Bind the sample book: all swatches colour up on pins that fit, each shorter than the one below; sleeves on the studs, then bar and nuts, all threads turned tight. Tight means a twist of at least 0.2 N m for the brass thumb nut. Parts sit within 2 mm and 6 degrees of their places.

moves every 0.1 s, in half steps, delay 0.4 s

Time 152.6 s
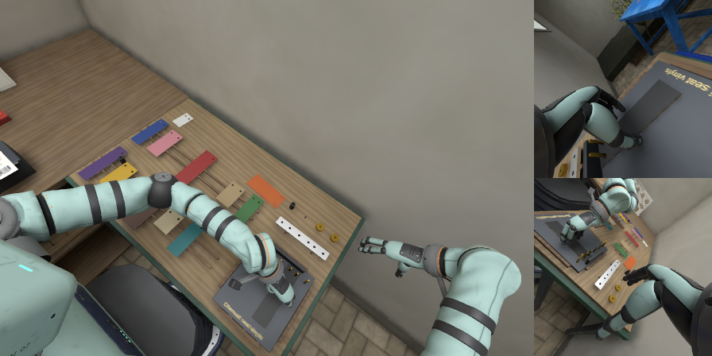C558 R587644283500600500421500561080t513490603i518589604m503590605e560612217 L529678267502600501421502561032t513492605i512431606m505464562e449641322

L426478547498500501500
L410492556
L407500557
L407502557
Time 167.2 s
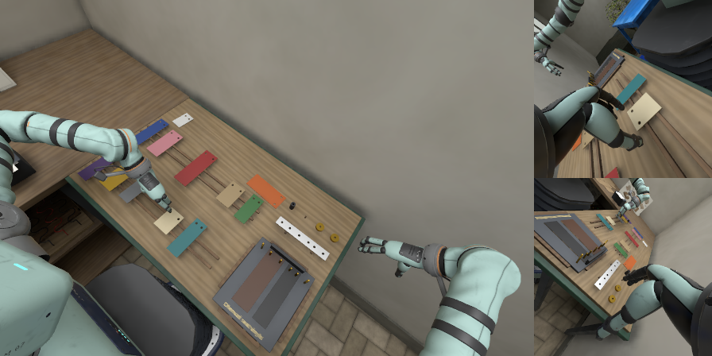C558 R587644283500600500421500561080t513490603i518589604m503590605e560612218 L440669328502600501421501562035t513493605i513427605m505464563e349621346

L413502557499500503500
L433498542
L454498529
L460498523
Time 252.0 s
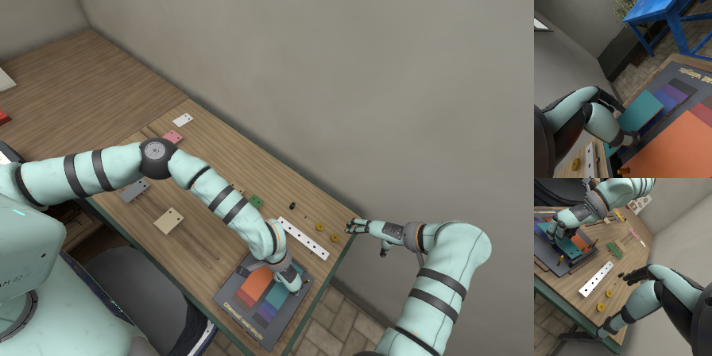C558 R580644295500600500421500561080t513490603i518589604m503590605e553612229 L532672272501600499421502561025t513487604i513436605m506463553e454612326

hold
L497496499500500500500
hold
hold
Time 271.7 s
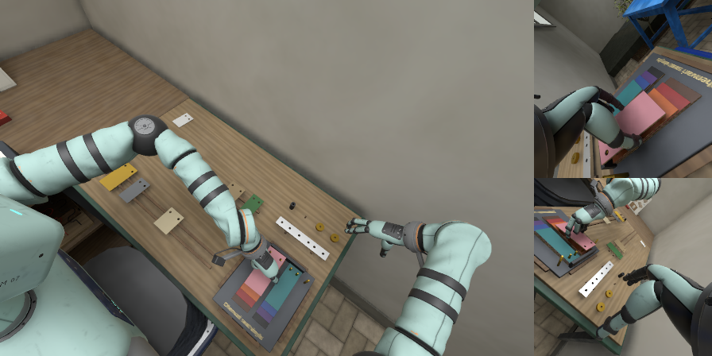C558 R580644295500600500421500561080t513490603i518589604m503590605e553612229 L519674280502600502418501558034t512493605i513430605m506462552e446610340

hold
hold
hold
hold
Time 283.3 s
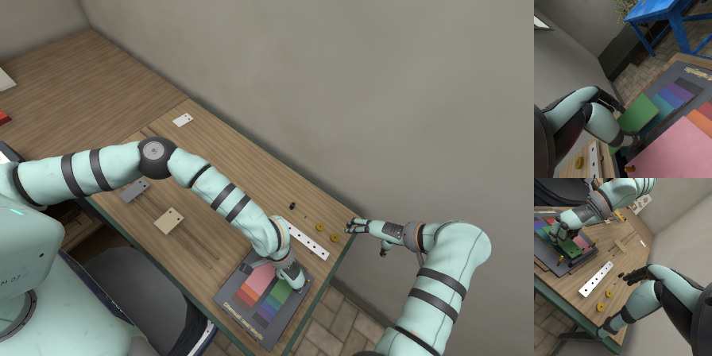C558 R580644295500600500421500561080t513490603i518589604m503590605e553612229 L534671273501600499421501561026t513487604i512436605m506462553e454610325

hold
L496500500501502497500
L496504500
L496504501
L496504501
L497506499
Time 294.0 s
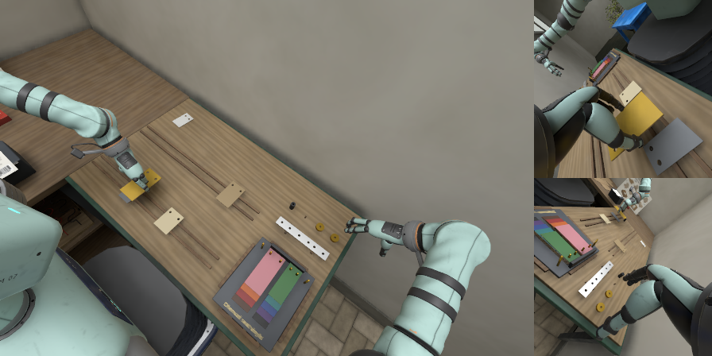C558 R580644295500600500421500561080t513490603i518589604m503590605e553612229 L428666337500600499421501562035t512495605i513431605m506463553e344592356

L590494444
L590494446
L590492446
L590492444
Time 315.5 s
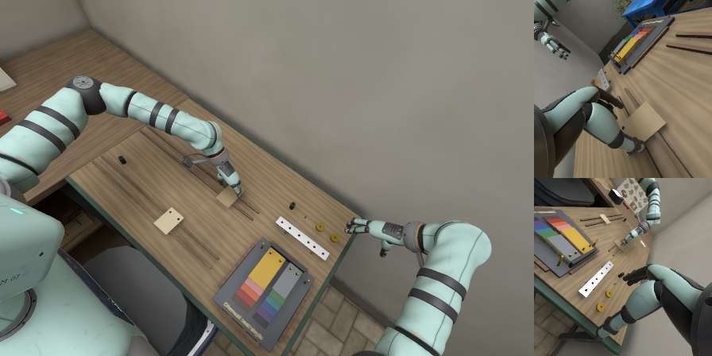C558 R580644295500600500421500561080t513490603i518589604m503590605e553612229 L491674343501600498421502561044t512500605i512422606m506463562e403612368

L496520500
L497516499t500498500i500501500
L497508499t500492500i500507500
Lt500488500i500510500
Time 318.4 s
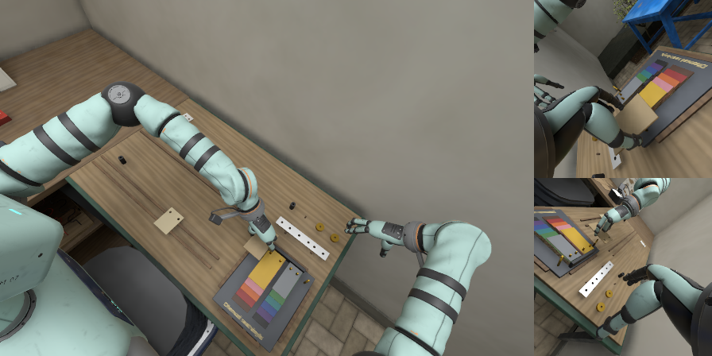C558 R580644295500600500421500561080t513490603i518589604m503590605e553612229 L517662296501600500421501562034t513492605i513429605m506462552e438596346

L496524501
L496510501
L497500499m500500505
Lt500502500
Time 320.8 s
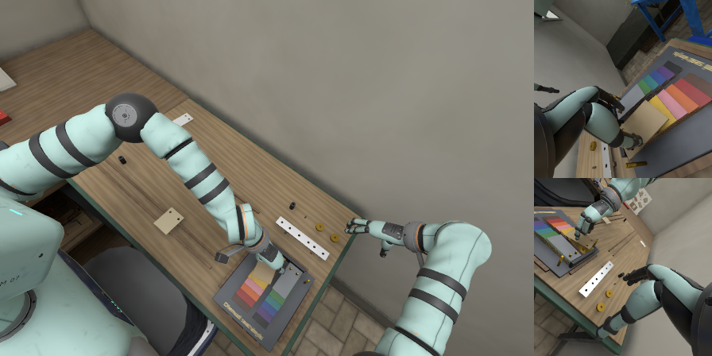C558 R580644295500600500421500561080t513490603i518589604m503590605e553612229 L522667285507599509413501549038t512495605i512426606m506464562e448586330

hold
hold
hold
L497506499
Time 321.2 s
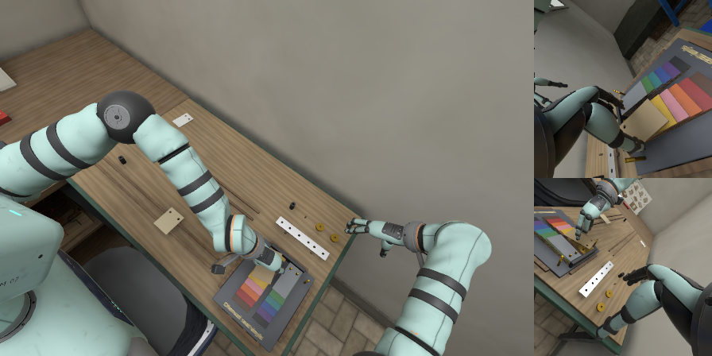C558 R580644295500600500421500561080t513490603i518589604m503590605e553612229 L521667285509598515408502540044t512500605i513422605m506464562e448583327

L497516499
L497520499
L496520500
L496518500
L496514500t500498500i500502500e507512495
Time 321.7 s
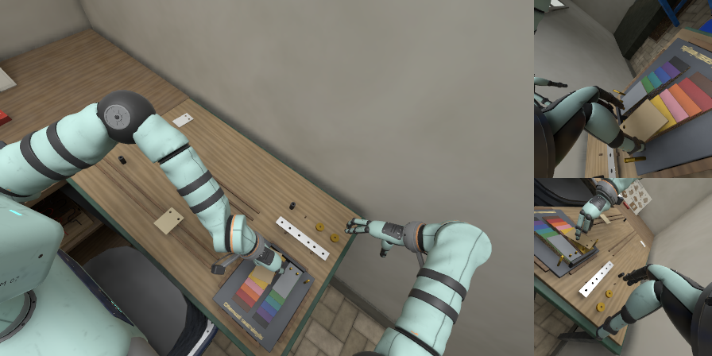C558 R580644295500600500421500561080t513490603i518589604m503590605e553612229 L521667285509598515408502540044t512500605i513422605m506464562e448584327

L496508500t500493500i500508500
Lt500489500i500512500
Lt500490500i500511500
Lt500502500i500500499
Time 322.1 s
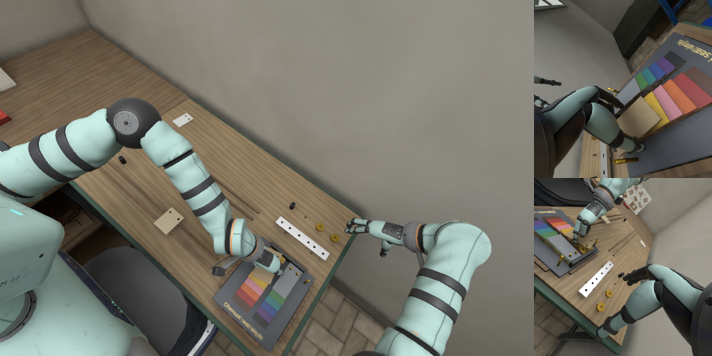C558 R580644295500600500421500561080t513490603i518589604m503590605e553612229 L521672285509598515408502540044t512500605i513422605m506464562e449588328

Lt501497500i501505500
Lt501490500i501511500m500500497
L497496499t501484499i501514499
L497490499
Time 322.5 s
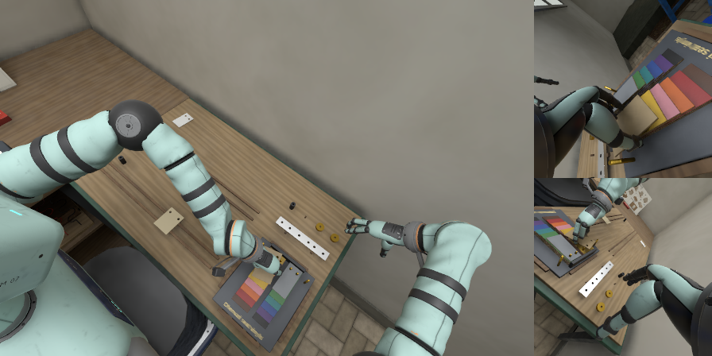C558 R580644295500600500421500561080t513490603i518589604m503590605e553612229 L521674285509598515408502540035t512494605i513429606m506464562e450588327

L496486500t501484499i501515498m500500497
L496484501497506503500
L498482501493512505500m500500497
L503486501490518506500m500500497
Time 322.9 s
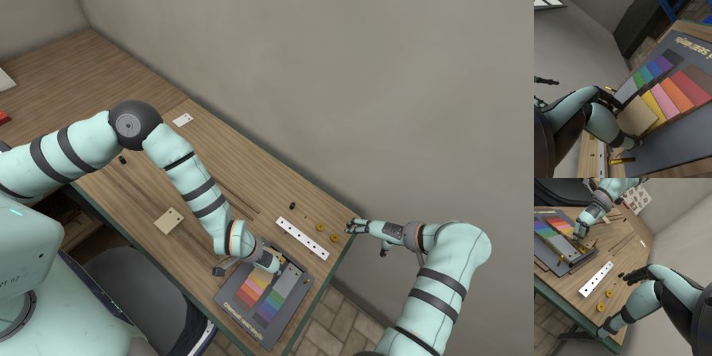C558 R580644295500600500421500561080t513490603i518589604m503590605e553612229 L521674285509598515408502540035t513494605i513430606m506463560e450588327

L505492502486522508500
L505494502484526509500
L503496503484526509500t500484498m500500498
L499496503490516506500
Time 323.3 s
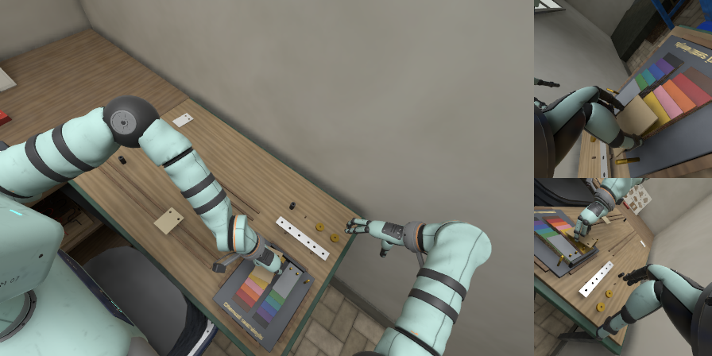C558 R580644295500600500421500561080t513490603i518589604m503590605e553612229 L521671285507599513410501544034t513494605i513431605m506463557e449585327

L496496501
hold
Lm500499499
hold
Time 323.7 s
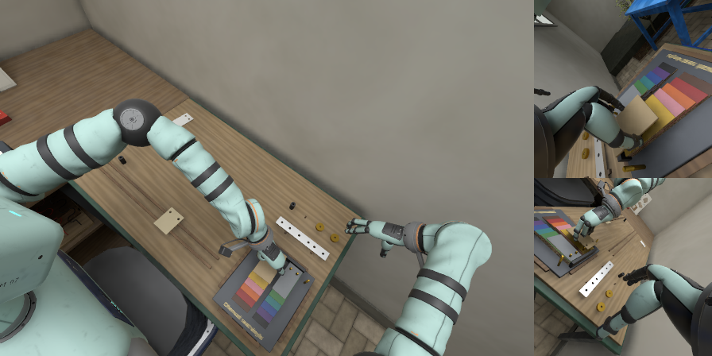C558 R580644295500600500421500561080t513490603i518589604m503590605e553612229 L523670285502600501419501559034t513494605i513431605m506463555e447596335

hold
hold
L497504499500500496500
L497510497500498494500
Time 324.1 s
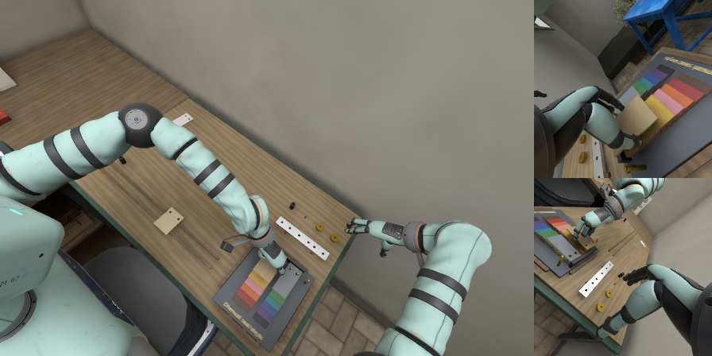C558 R580644295500600500421500561080t513490603i518589604m503590605e553612229 L523670285501600499421501561034t512494604i513431605m506463553e447598336

L495508498
L496502500
L497502499
L497502499
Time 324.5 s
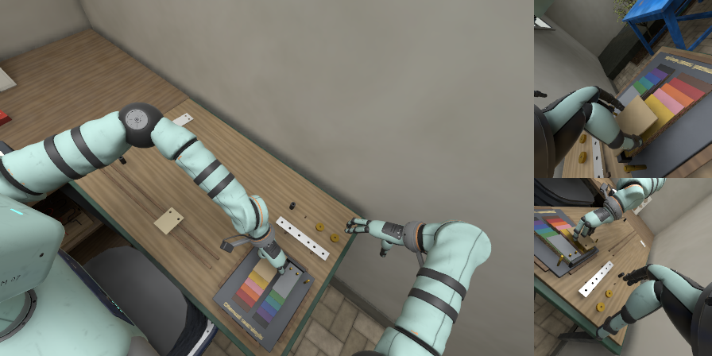C558 R580644295500600500421500561080t513490603i518589604m503590605e553612229 L523670285502600499421502561035t512494604i513431605m506462553e447598336

L496502500
L496502500
hold
hold
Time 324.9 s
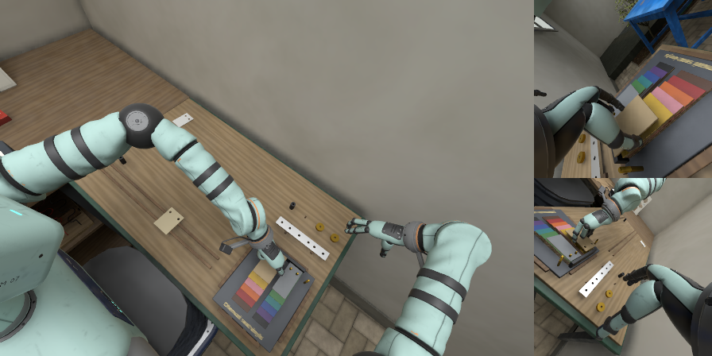C558 R580644295500600500421500561080t513490603i518589604m503590605e553612229 L523672285503600499420503560035t512494604i513431605m506462553e447598336

hold
hold
hold
L497502499501500502500
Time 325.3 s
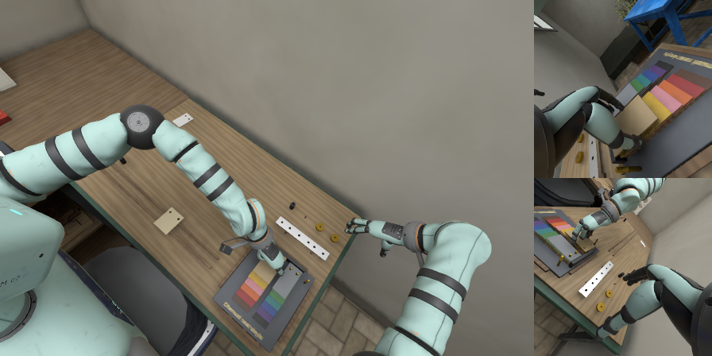C558 R580644295500600500421500561080t513490603i518589604m503590605e553612229 L523673285503600499420503560035t512494604i513431605m506462553e447599336

L497506497500500504500t501488500i501511499
Lt500496500i500504500
Lt500501500i500499500
Lt500501500
Lt500502500i500498500
Lt500502500i500498500
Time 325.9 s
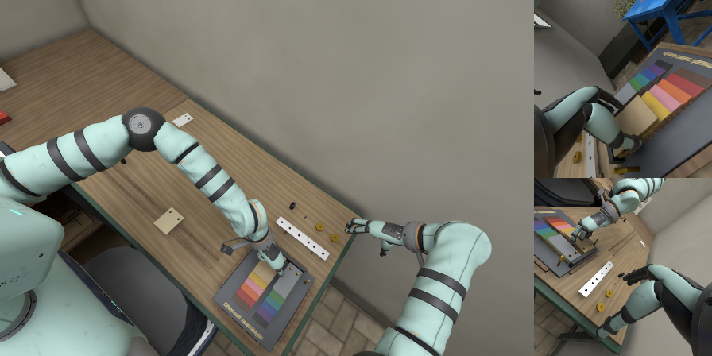C558 R580644295500600500421500561080t513490603i518589604m503590605e553612229 L523674285501600499420502560035t512494604i513430605m506462553e448600336

Lt500503500i500496500
Lm500500502
Lt501501500m500501505
L496498500t501499500m500502506
Lm500500505
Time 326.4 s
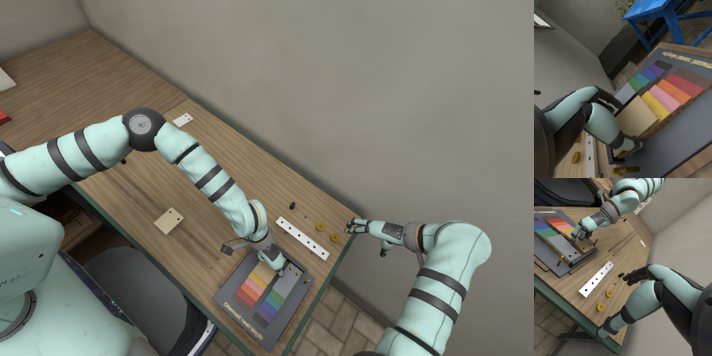C558 R580644295500600500421500561080t513490603i518589604m503590605e553612229 L523674284501600499420502560039t512496604i513428605m506462553e448600336

L496496500t500499500m500500503
L497482499m500500503
L496468500t500502500i500497500e497480499
L481466506m500500502e487470510
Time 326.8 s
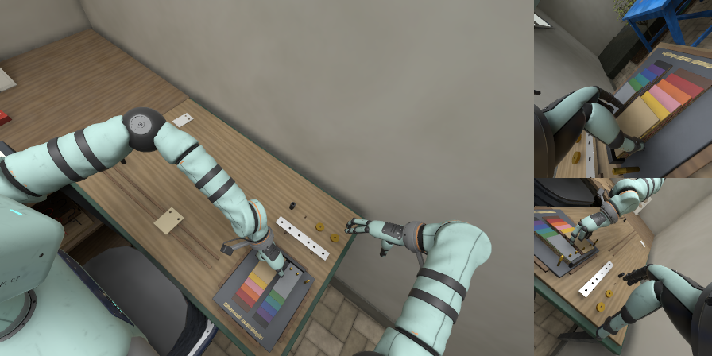C558 R580644295500600500421500561080t513490603i518589604m503590605e553612229 L523675285501600499420502560041t513498604i513425605m506463557e448600336

L460468514m500500502
L435480526
L414494537
L402500540
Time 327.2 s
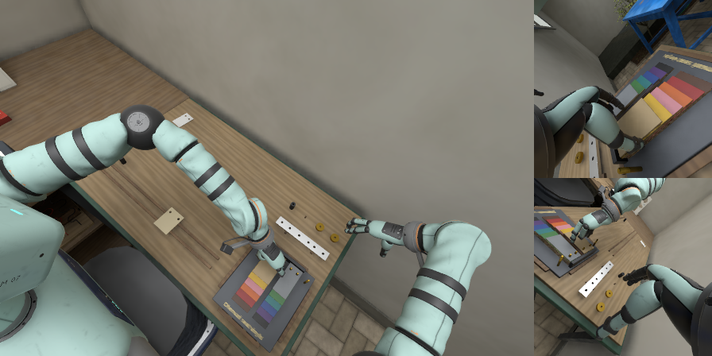C558 R580644295500600500421500561080t513490603i518589604m503590605e553612229 L522671285501600499420502560041t513497604i513424605m506464561e447598336

L397502539e444452533
L397504539501502502500e442458532
L397504539e433486547
L396504537e422506557
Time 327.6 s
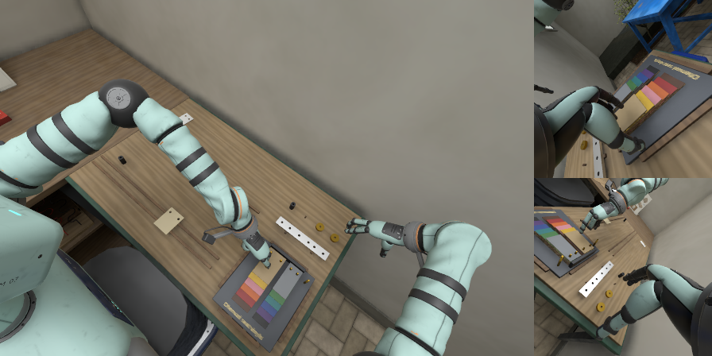C558 R580644295500600500421500561080t513490603i518589604m503590605e553612229 L510668290502600499420502560044t513499604i513422605m506464562e439588342

L395504538
L397506539
L398506537
L398504537
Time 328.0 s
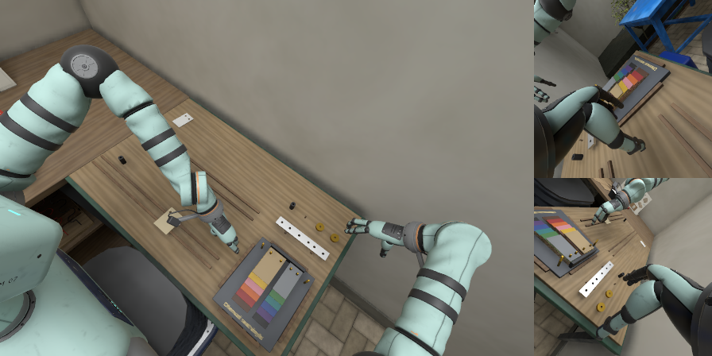C558 R580644295500600500421500561080t513490603i518589604m503590605e553612229 L489668299502600499421502561044t513499604i513422605m506464562e425580351

L401504538
L414506533
L429508527
L455514516
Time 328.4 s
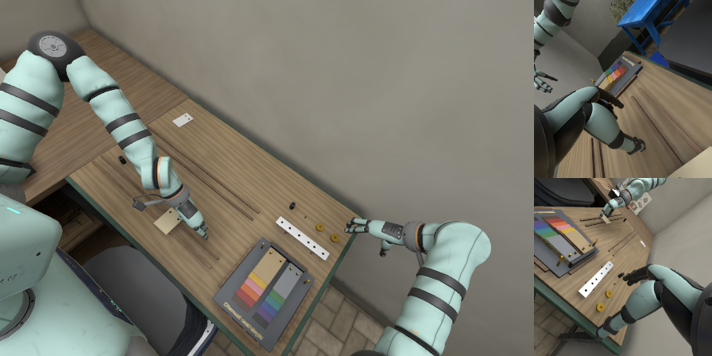C558 R580644295500600500421500561080t513490603i518589604m503590605e553612229 L467669309502600499421502561044t513499604i513422605m506464562e404582362

L479522506
L490516502
L496504500
hold
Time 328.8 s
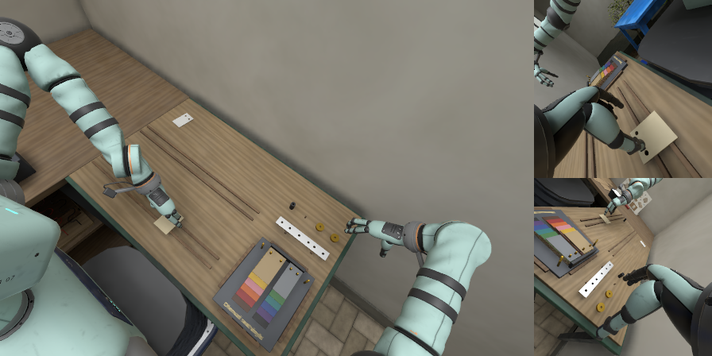C558 R580644295500600500421500561080t513490603i518589604m503590605e553612229 L449670316502600499421503561044t513499604i513422605m506464562e385579364

hold
hold
hold
hold
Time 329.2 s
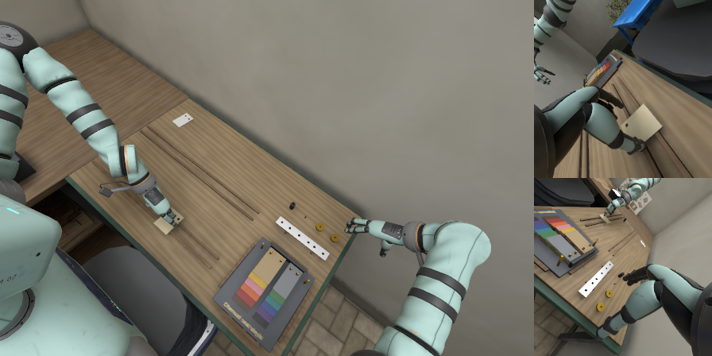C558 R580644295500600500421500561080t513490603i518589604m503590605e553612229 L446674317501600499421502561044t513499604i513422605m506464562e383582365

hold
L499500498
hold
L499500496
hold
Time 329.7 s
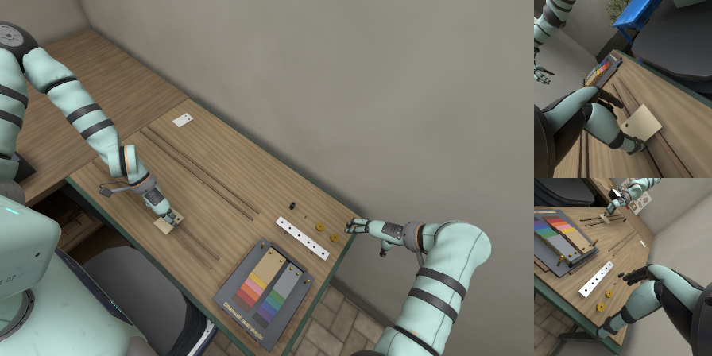C558 R580644295500600500421500561080t513490603i518589604m503590605e553612229 L446674317501600499421502561044t513499604i513422605m506464562e383582365

hold
hold
L497508499500502500500
L497518497
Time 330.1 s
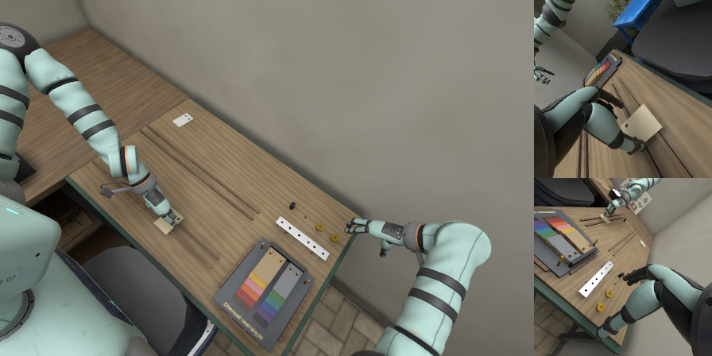C558 R580644295500600500421500561080t513490603i518589604m503590605e553612229 L446674317501600499421502561044t513499604i513422605m506464562e383583365

L497522497
L497520499
L497520499
L499516498
L499508498
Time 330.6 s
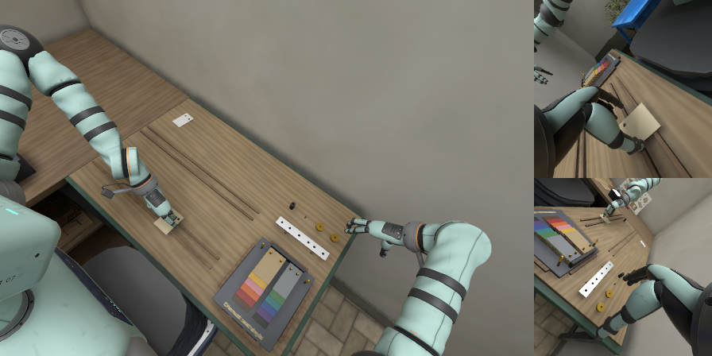C558 R580644295500600500421500561080t513490603i518589604m503590605e553612229 L446676317501600499421501561044t513499604i513422605m506464562e384585366

L497502497
hold
Lt500497500i500502500
Lt500492500i500508500
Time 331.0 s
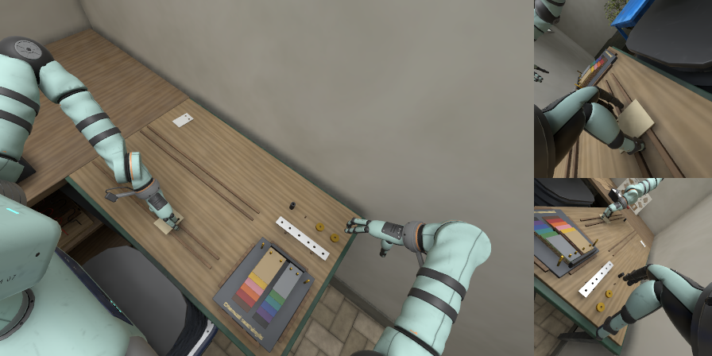C558 R580644295500600500421500561080t513490603i518589604m503590605e553612229 L446681317501600499421501561044t513499604i513422605m506464562e384591368

Lt500488500i500512500
Lt500489500i500511500
Lt500497500i500502500
Lt501492500i501508500m500500498
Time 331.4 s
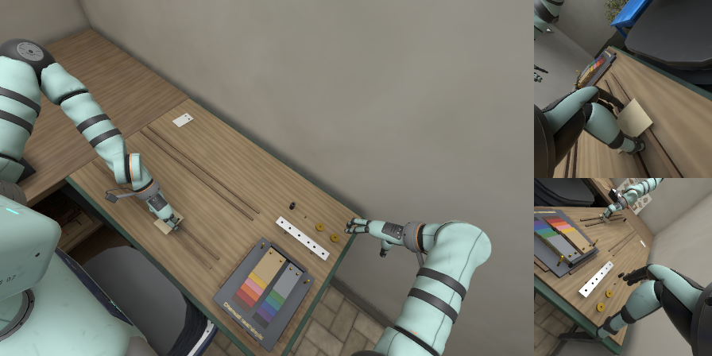C558 R580644295500600500421500561080t513490603i518589604m503590605e553612229 L446681317501600499421501562042t513498604i513423605m506464562e383592368

Lt501486499i501514499m500500497
hold
Lt501484498i501516498m500500497
L499496498m500500497
L499492498
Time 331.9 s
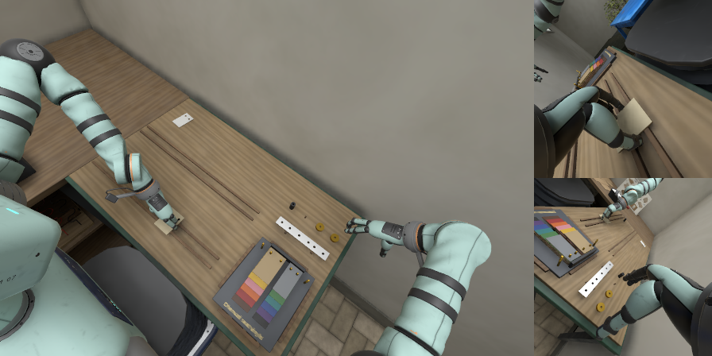C558 R580644295500600500421500561080t513490603i518589604m503590605e553612229 L446681317501600499421501562034t513493605i513428605m506464562e383592368

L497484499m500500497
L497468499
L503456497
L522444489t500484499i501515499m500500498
